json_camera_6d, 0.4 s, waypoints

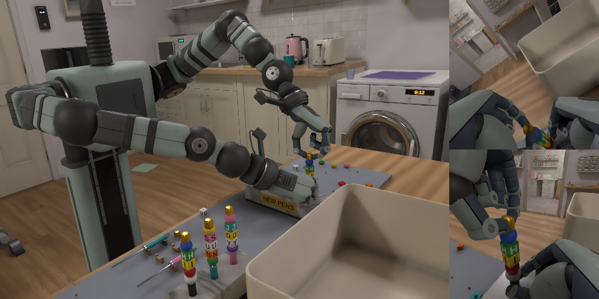R 185 94 747, 51 41 76, 79 14 -60, 2, tips 13 27 104, 14 47 106, 6 37 53, -8 36 47. L 183 22 732, -6 99 11, -85 -11 52, 4, tips 16 -26 91, 16 -46 92, 5 -37 54, -8 -34 49. Base. Camera 410, -8 -94 -32
{"right": {"position": [0.185, 0.094, 0.747], "rotation": [0.351, -0.901, 0.255, 0.786, 0.136, -0.603], "gripper": 0.002, "thumb": [0.013, 0.027, 0.104], "index": [0.014, 0.047, 0.106], "middle": [0.006, 0.037, 0.053], "ring": [-0.008, 0.036, 0.047]}, "left": {"position": [0.183, 0.022, 0.732], "rotation": [-0.525, 0.065, -0.848, -0.849, -0.112, 0.517], "gripper": 0.004, "thumb": [0.016, -0.026, 0.091], "index": [0.016, -0.046, 0.092], "middle": [0.005, -0.037, 0.054], "ring": [-0.008, -0.034, 0.049]}, "base": [0.000, 0.000, 0.000]}

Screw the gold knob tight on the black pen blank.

{"right": {"position": [0.185, 0.094, 0.748], "rotation": [0.350, -0.902, 0.254, 0.787, 0.136, -0.602], "gripper": 0.000, "thumb": [0.015, 0.036, 0.101], "index": [0.015, 0.036, 0.102], "middle": [0.006, 0.038, 0.054], "ring": [-0.008, 0.036, 0.047]}, "left": {"position": [0.180, 0.022, 0.730], "rotation": [-0.952, -0.104, -0.286, -0.244, -0.300, 0.922], "gripper": 0.000, "thumb": [0.015, -0.035, 0.086], "index": [0.018, -0.036, 0.086], "middle": [0.005, -0.037, 0.053], "ring": [-0.008, -0.035, 0.048]}, "base": [0.000, 0.000, 0.000]}
